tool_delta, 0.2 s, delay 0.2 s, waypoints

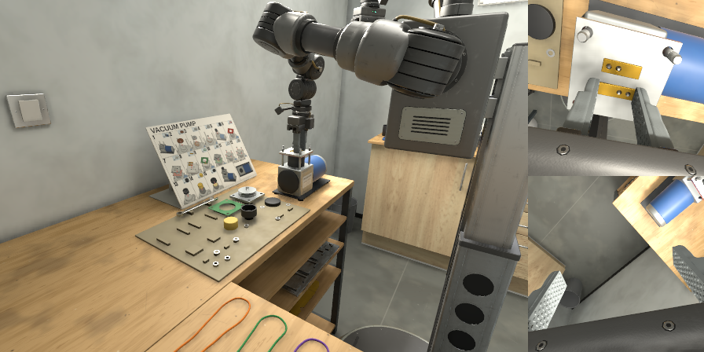R 376 -88 1179, -1 100 0, -91 -1 -41, 110. L 130 266 1037, -1 100 1, 58 0 81, 35. Base. Camera 444, 0 34 94, 100 0 0

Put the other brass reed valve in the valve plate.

R500500500 L500500499500499500506 B500500500
